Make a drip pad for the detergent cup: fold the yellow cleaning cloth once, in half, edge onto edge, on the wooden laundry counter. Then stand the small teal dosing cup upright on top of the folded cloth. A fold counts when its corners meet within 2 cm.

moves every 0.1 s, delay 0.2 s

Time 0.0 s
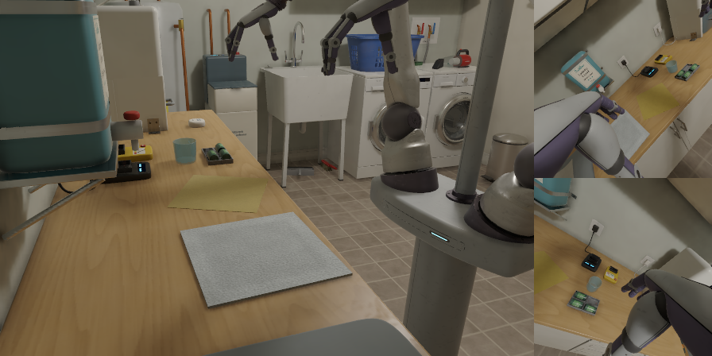C521 R492528562499600500400499492106t516488636i528615637m505616638r482616634 L546524452501600500600499508106t517512636i528385637m505384638r482384634

hold
Lm500501500
Lm500519500r501510502
Lm500542495r504541499
Lm500564476r506569479
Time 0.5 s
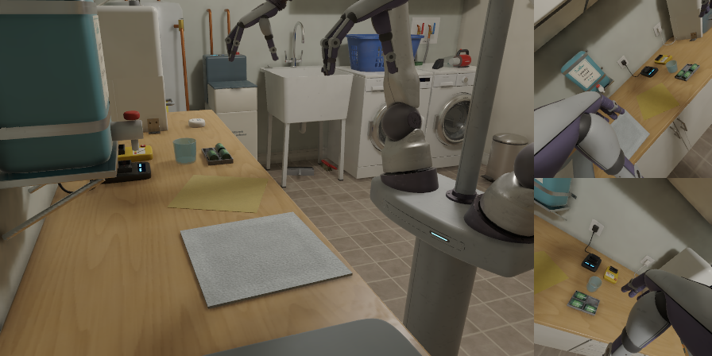C521 R492528562499600500400499492106t516488636i528615637m506616638r482616634 L546524452501600500600499508106t517512636i528385637m505390638r483386634

Li500501500m500558461r505567459
Lm500534468r503539464
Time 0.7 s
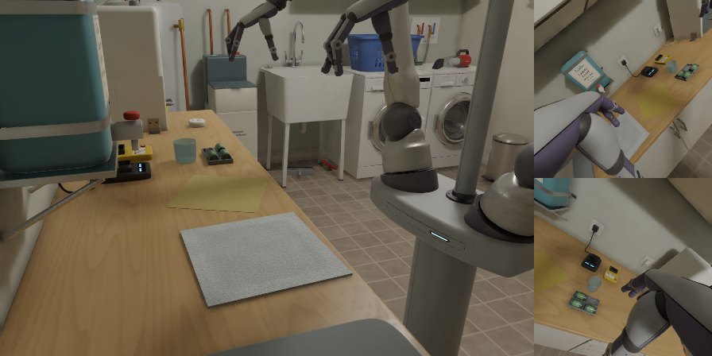C521 R492528562499600500400499492106t516488636i528615637m506616638r482616634 L546524452501600500600499508095t516512636i528385637m506417636r485413635

Lr501514480
Lm500503495r500505490
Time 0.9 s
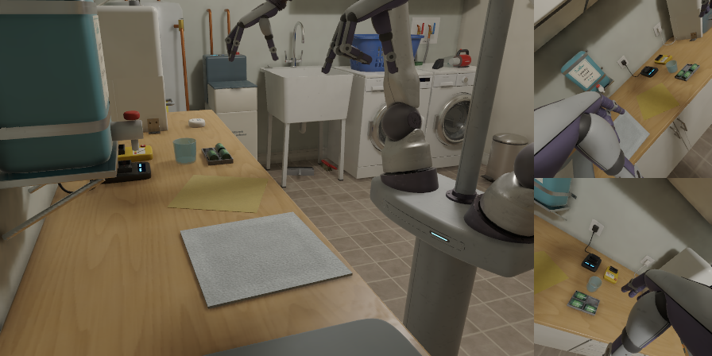C521 R492528562499600500400499492106t516488636i528615637m505616638r482616634 L546524452501600500600499508073t517512636i528386637m506461604r489464601

Lr500503492
Rm500498500 Lr500502494
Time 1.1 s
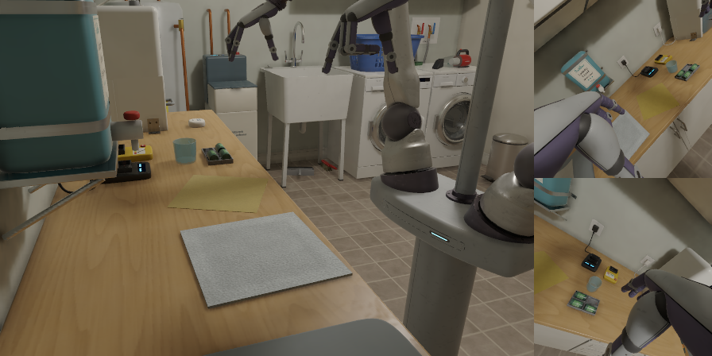C521 R492528562499600500400499492106t516488636i528615637m505616638r482616634 L546524452501600500600499508071t517512636i528386637m505463600r489467596

Rm500480500r501490502
Rm500458495r504459498
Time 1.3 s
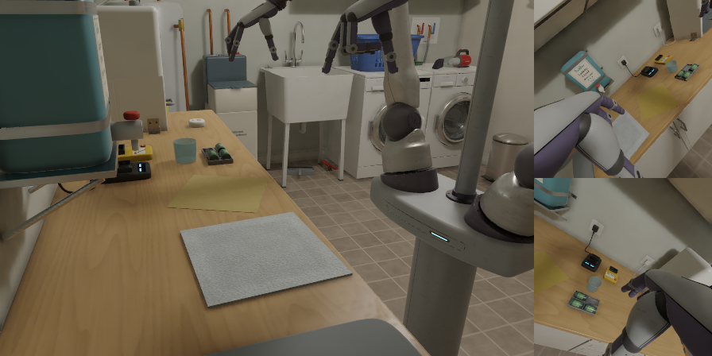C521 R492528562499600500400499492106t516488636i528615637m506615638r482616634 L546524452501600500600499508071t517512636i528386637m505464599r489469590

Rm500437476r506432479
Rm500443461r505433459
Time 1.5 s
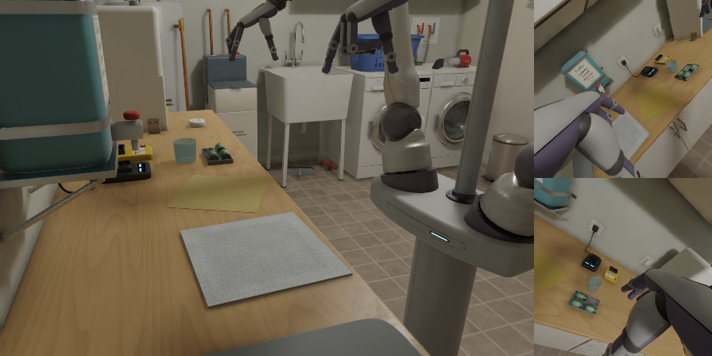C521 R492528562499600500400499492100t516488636i528615637m505594638r484600636 L546524452501600500600499508071t517512636i528386637m506464599r489469589

Rm500466468r503461465
Rr501484475
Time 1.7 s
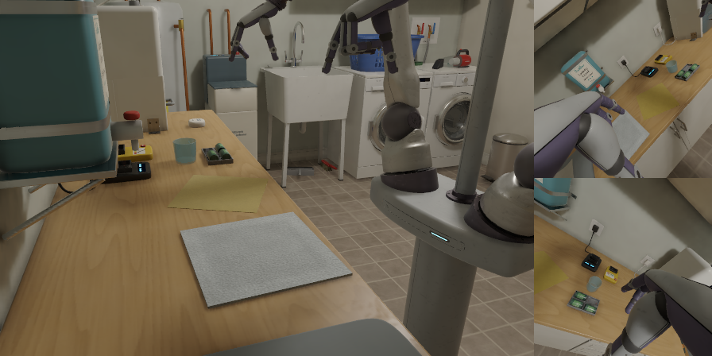C521 R492528562499600500400499492082t516488636i528615637m505558624r487558624 L546524452501600500600499508071t517512636i528386637m505464599r489469589

Rm500497495r500495488
Ri500499500r500497493 Li500501500
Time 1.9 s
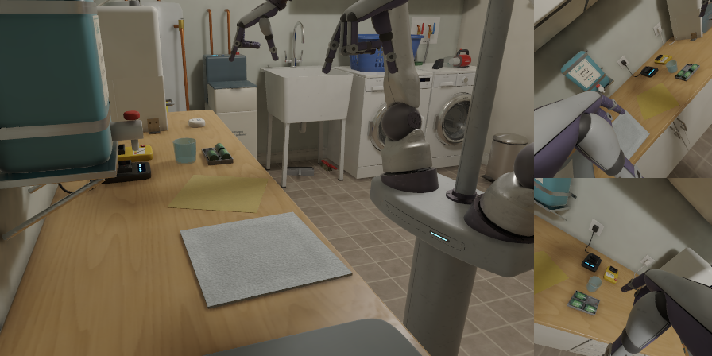C521 R492528562499600500400499492072t517488636i528615637m506537600r489533596 L546524452501600500600499508071t517512636i528386637m506464599r489469589

R498508490499501500500t500506501i499494501r500499497 L488508500501501500500t500494501i499509501
R495519476498504500500t500511501i499489501 L470521500502502500500t500489501i499515501
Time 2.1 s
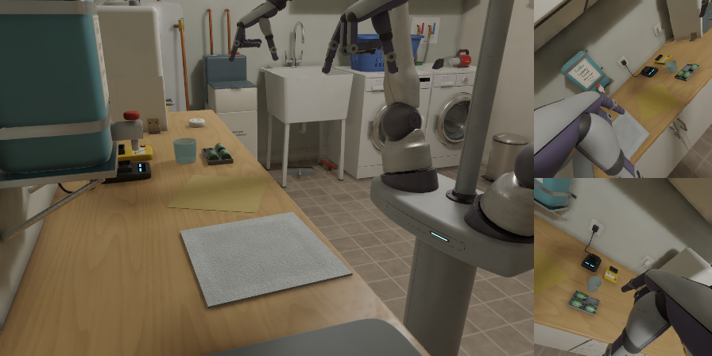C521 R492528562499600500400499492071t517488636i528614637m505537599r489531590 L546524452501600500600499508071t517512636i528386637m505464599r489469589

R493527466497505499500t500513501i499487501 L459529500503502499500t500488501i499514501
R493529464497505499500t500512500i499489500 L457531501503502500500t500488500i499512500
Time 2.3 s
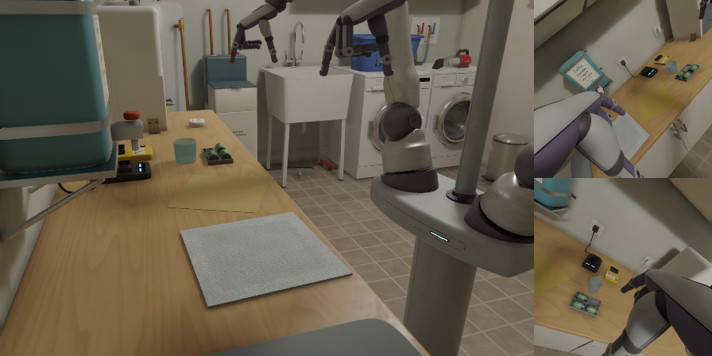C521 R491530559499600499400499494065t517491637i528610638m505537599r489531589 L542526452501600501600499507064t517509637i528392638m505464599r489469589

R493530464497505500500t500511500i499490500 L456531501503502500500t500488500i499511500
R493529464496505500500t500511500i499490500 L456531500503502500500t500489500i499510500
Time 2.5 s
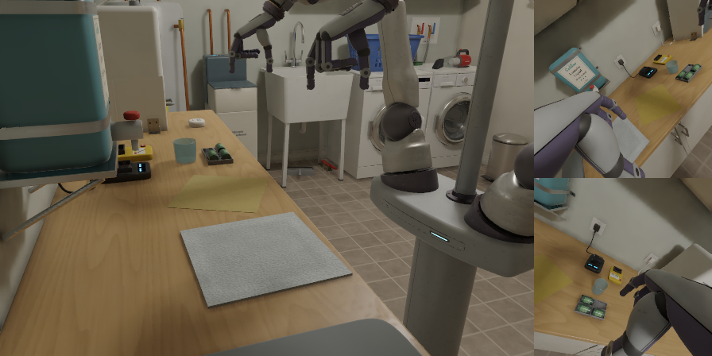C521 R490538549500600497400500499050t517502637i527600639m506537599r489531589 L531534452502600504600498505049t517499637i527403639m505464599r489469589

R493529463496505500500t500512500i499490500 L455531500503502500500t500489500i499511500
R493529464496506500500t500511500i499490500 L456530501503502501500t500490500i500505500
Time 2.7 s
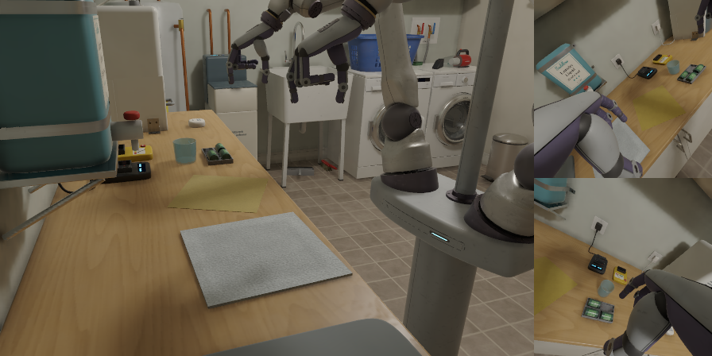C521 R488544541500600494400500502040t517509637i526594639m505536599r489531589 L521541452503600506600497504038t517491637i526410639m506464599r489469589

R493528464496506499500t500503500i500497500m500500499r500500499 L457530501503503501500t500497500
R493528464496505499500t501516498i499482497m500498496r500499496 L457531500503503500500t500491499i499512498m500501498r500500497
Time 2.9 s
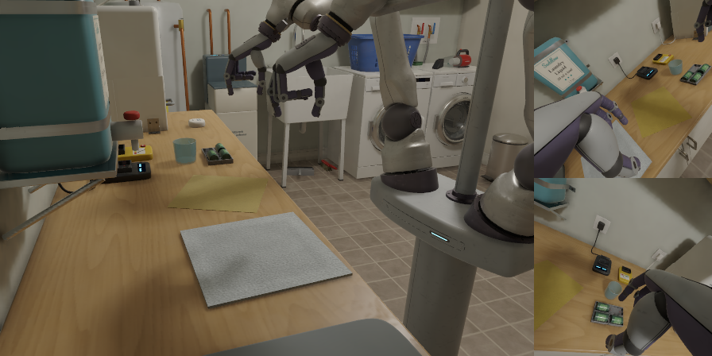C521 R487551533500600492400500507029t517516637i526587639m506536599r489531589 L512548452503600509600497502029t517485637i525416639m505464599r489469589

R493529464497505500500t500501500i500496500m500499500r500499500 L456531500503502500500t499500500i500502500m500500499r500500499
R493529465497506500500t500502499i500495499m500500501r500500501 L456530501503502500500t500499500i500503500
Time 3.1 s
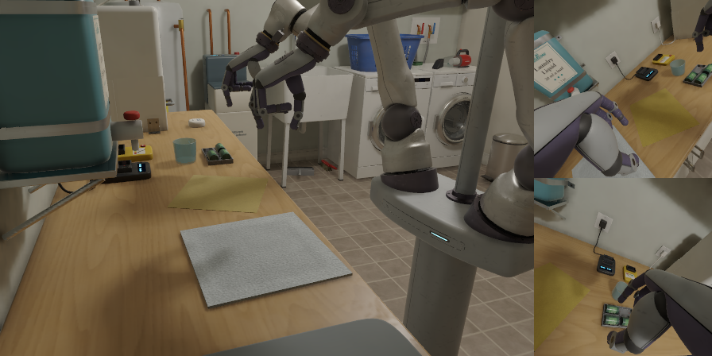C521 R485557524500599489401501510022t517520637i525582638m506536597r489530587 L502555452503599511600497500024t517482637i525419638m506464598r489469588

R493529464496505500500t499495501i500505501m500501502 L456531501503502500500t500500501i500496500m500499501r500500501
R493530466496505500500 L457532501503502500500t500499500i500498500
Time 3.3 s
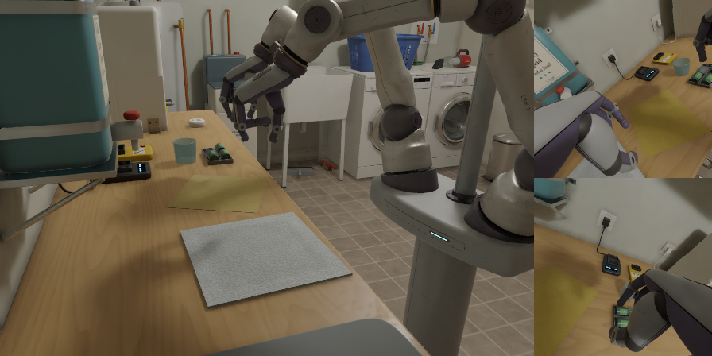C521 R483563516500599487401502515018t517522637i525579638m505535598r489530587 L493561453504599513600496498023t516481637i525420638m506464598r489469587

R493531471497504500500 L461533501503502501500t500499500
R493532476497503500500 L467535502
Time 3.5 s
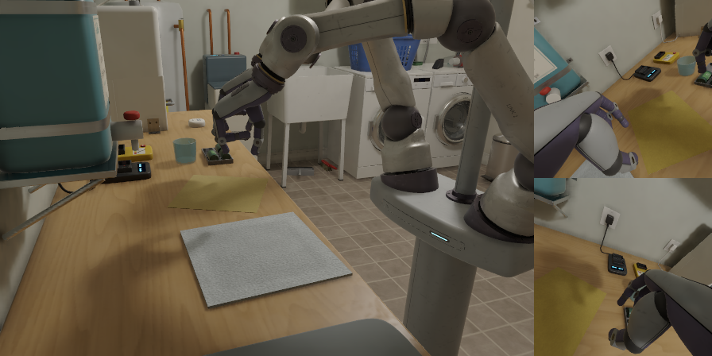C521 R482570509500599484402502518022t517520637i525580638m506536599r489530588 L483568453505599515600496496023t516480637i525419638m505463598r489469588

R493531484498503500500i500501500 L477535504501501501500
R494529491 L487533504
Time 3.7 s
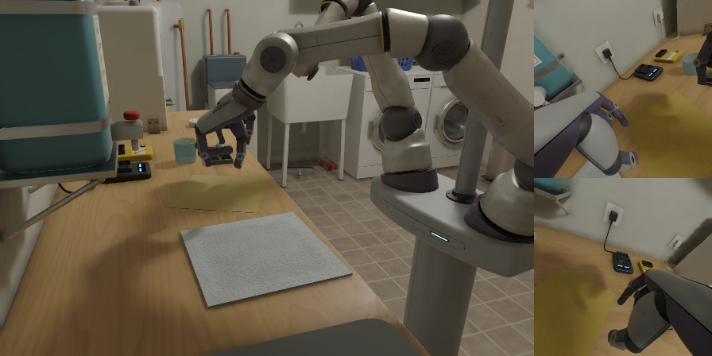C521 R481577503499598483402503520022t516520637i525581638m506536599r489530588 L476576453504598517600496495023t516480637i525419638m505463599r489469588

R496520496 L494522502
R498509499 L498510502
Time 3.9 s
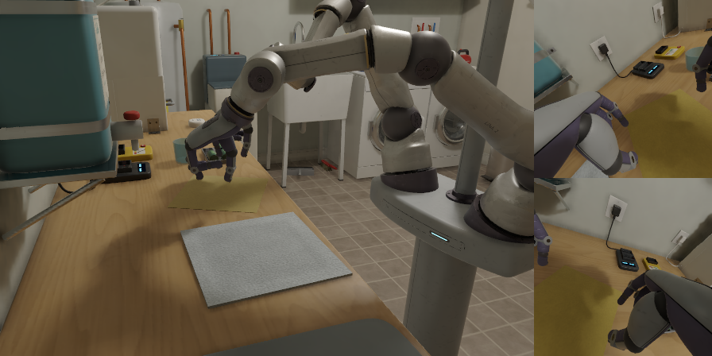C521 R479582501499598482402503522023t516520637i525582638m506536599r489530588 L473582454505598517600496494023t516480637i525418638m506463599r489469588

hold
hold
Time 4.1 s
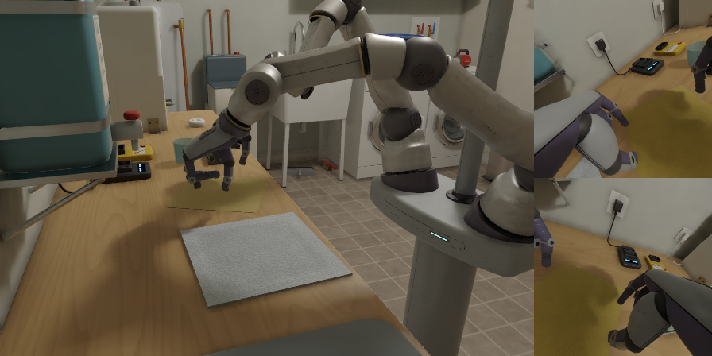C521 R479586500499598482402503522023t516520637i525582638m506536599r489530588 L472586455504598517600497494023t516480637i525418638m505463599r489469588

hold
R499509500 L500510501
R498523499500499500500 L500525502
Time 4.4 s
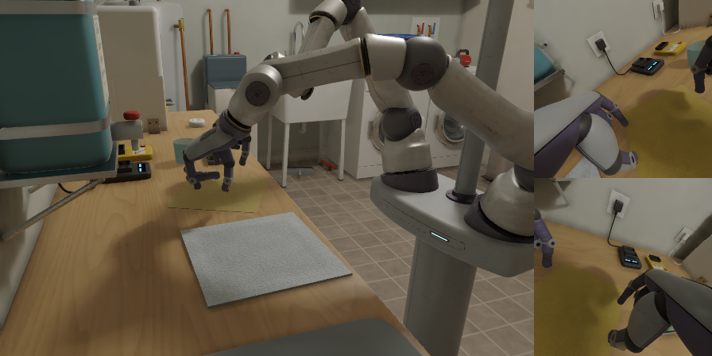C521 R479586500499598482402503522023t516520637i525582638m506536599r489530588 L472586455504598517600497494023t516480637i525418638m506463599r489469588

R498528499 L500531501500499500500
R499522499 L501524501
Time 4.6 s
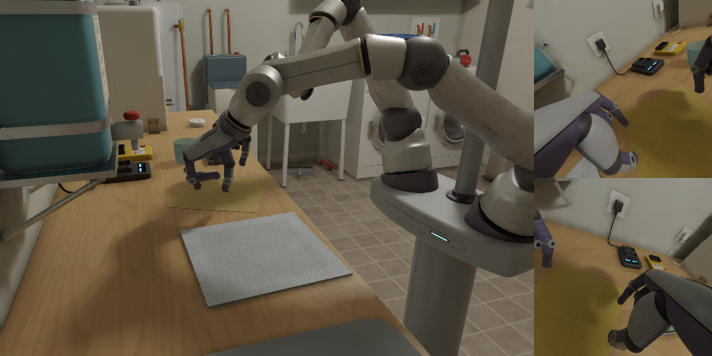C521 R478589500499598482402503521023t516520637i525582638m506536599r489530588 L472589455504598517600497494023t516480637i525418638m505463599r489469588

R499515499 L501515501
R501512498 L501512501
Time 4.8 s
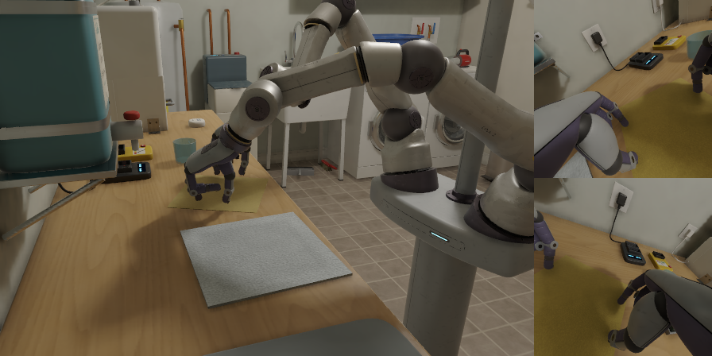C521 R478595500499598482402503521023t516520637i525582638m505536599r489530588 L473596455504598517600497495023t516480637i525418638m506463599r489469588

R501510499t500502499 L500511501
R501508499i500502500 L500510501i500499500
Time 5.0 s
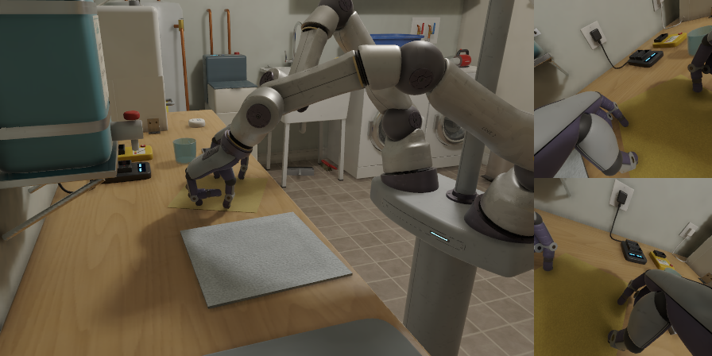C521 R478595500498598482402502521023t516518637i525580638m505536599r489530588 L473596455503598517600498495023t516481637i525419638m505463599r489469588

R501507499i500502500 Lt500499500
Lt500498500
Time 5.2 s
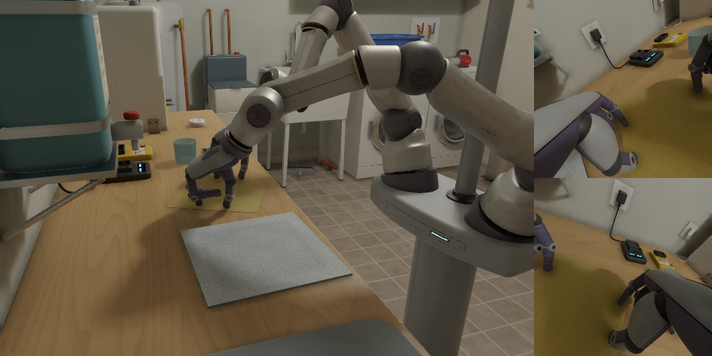C521 R478595500498598481402502521023t516519637i525580638m506536599r489530588 L472596455504598517600497495023t516481637i525419638m505463599r489469588

Rt501502500i500503501 L501509500t501498500i500498500
Ri500501500
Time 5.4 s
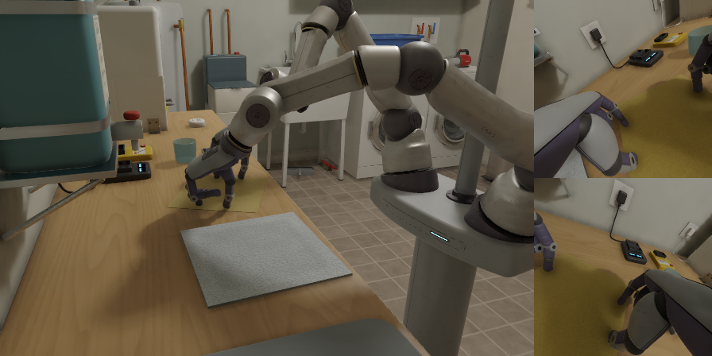C521 R478595500498598482402502521022t516519636i525581638m506536599r489530588 L473596455504598517600497495023t516481637i525419638m506463599r489469588

Rt501506500i500496500m500499498r500500498
Rt501511499i499491499m500498495r500498495 Lt500495500i500503500
Rt501516497i499486497m500498495
R501506500t501515497i499486497m500498495r500499495 L500508500i500504500
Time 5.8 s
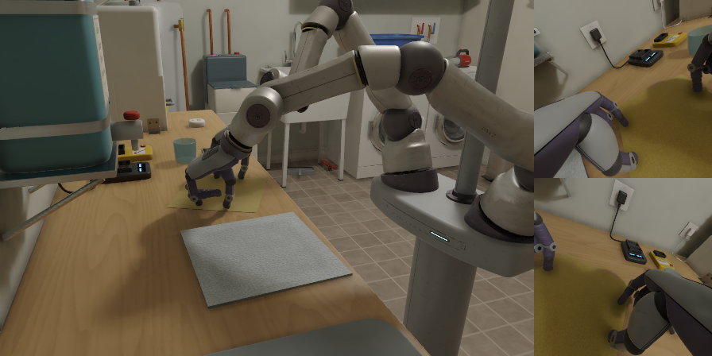C521 R478595500498598482402502521020t517521636i525580638m505536598r489530587 L473596455504598517600497495023t516480637i525418638m506463599r489469588

Rt500512498i499489498m500498495r500499495 Lt500500501i500504500
Ri499493499m500498495r500499495 Lt500501500
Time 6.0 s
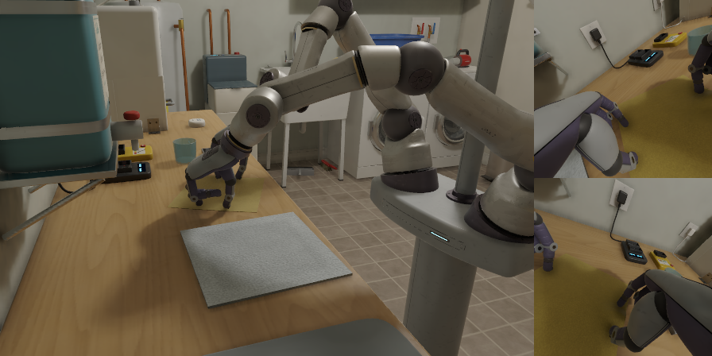C521 R478595500499598481402503521005t518531635i524571636m505534594r489529583 L473596455504598517600497495022t517480637i525420638m506463599r489469588

R501505500t499506499i500495499m500498495r500499495 L501507500i500504500
Rt499506499i500495499m500499495r500499495
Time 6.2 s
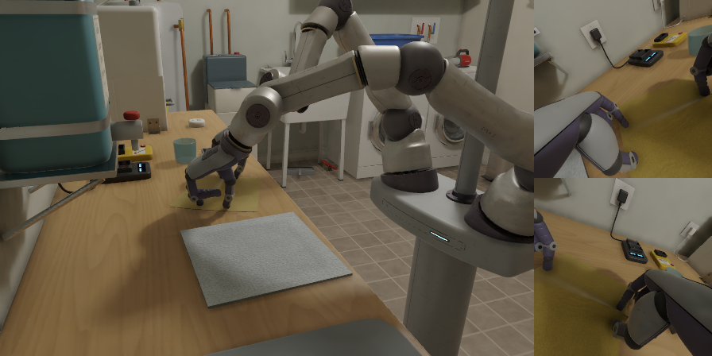C521 R478596500499598481402503521000t519536634i524565635m506533592r489529581 L473596455504598517600497495021t517480637i525422638m505463599r489469588

R500505500t499506499i500496499m500499495r500499495 Li500504500
Ri500497500m500499495r500500495 Li500504500
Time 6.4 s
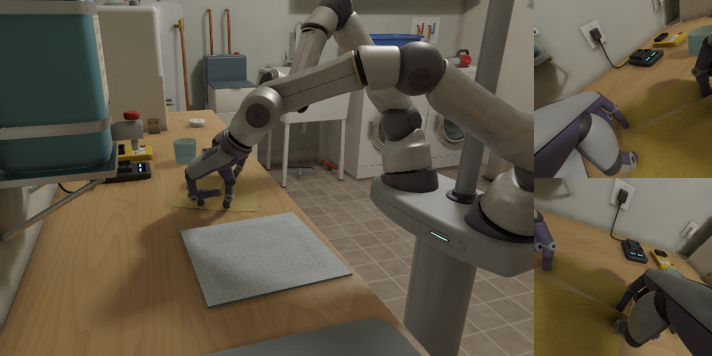C521 R478596500499598481402503521000t519540633i523561634m505532588r489528577 L473596455504598517600497495020t517480637i525424638m506463599r489469588

R500506500t499505500i500496500m500499495 L500508501i500504500
Ri500496499m500500496r500501497 Li500504500
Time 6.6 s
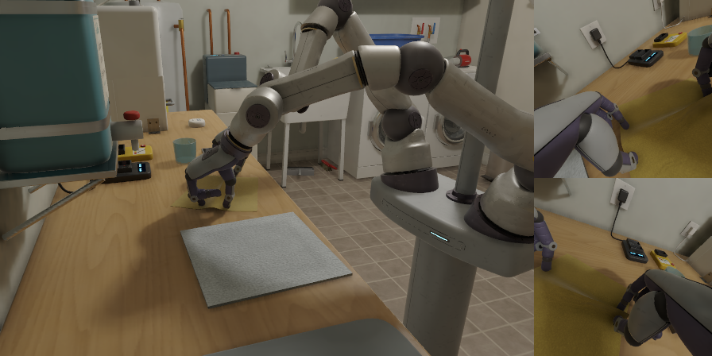C521 R478596500499598481402503521000t519542633i523560634m505531585r489527574 L473596455504598517600497495020t517480637i525426638m505463599r489469588

R500506500t499506499i500495498 Lt500499500i500504500
R500506500t499507498i499494498m500501498 L501507500t500499500i500504500
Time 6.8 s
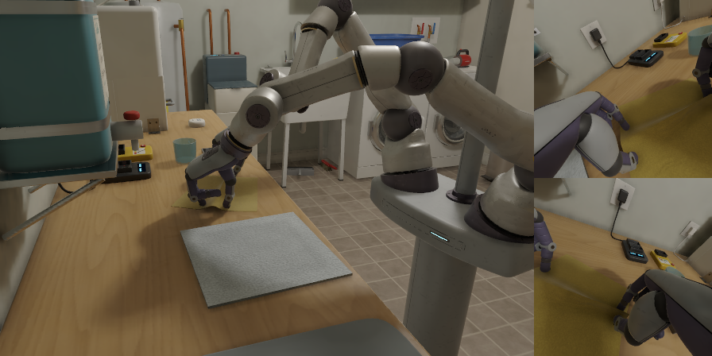C521 R478596500499598481402503521000t519542633i523559634m506531582r489527572 L472596455504598517600497495019t517481637i524428638m506463599r489469588

Rm500501498 Li499504500
R500505501 L501508500i499504500
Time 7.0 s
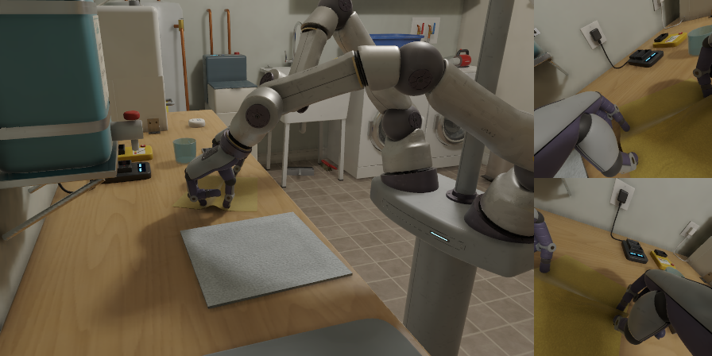C521 R478596500499598481402503521000t519542634i523560635m505531580r489528570 L472596455504598517600497495018t516481637i524430638m506463599r489469588

Li500505500
Ri499493498 Li500505500
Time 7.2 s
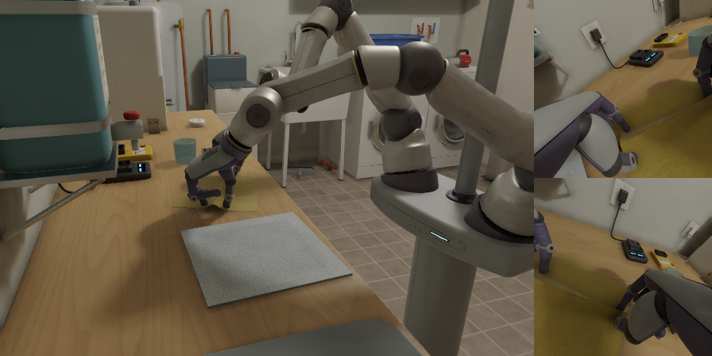C521 R478596500499598481402503521000t519542634i523559635m505532579r489528570 L472596455503598517600497495017t516481636i524432638m506463599r489469588

R500506500 Li500505500
Rt499508498 Li500505500
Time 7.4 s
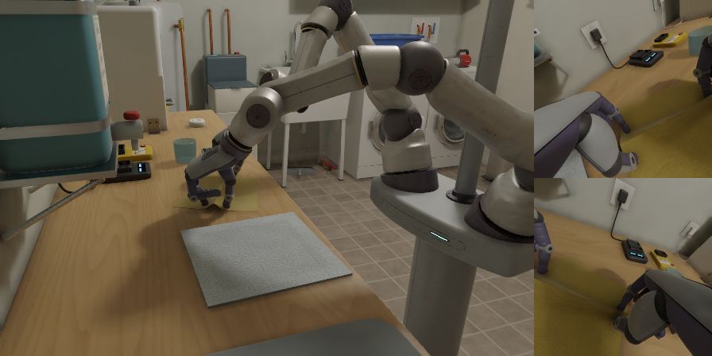C521 R478596500499598481402503521000t519542634i523559635m506532578r489528570 L472596455503598517600497495016t517481636i524434638m506463599r489469588

Rt499509498i499493497 Li500505500
R501506500 Li499505500
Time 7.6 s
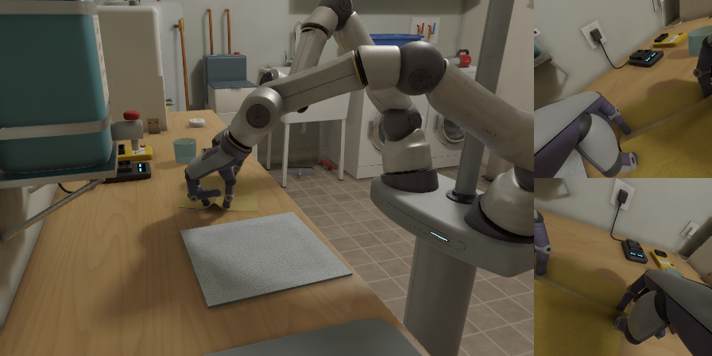C521 R478596500499598481402503521000t519542634i523559635m505532578r489528570 L472596455503598517600497495015t516481637i523437638m506463599r489469588

Li499505499
R500505501i499492497 L501507500i500505499
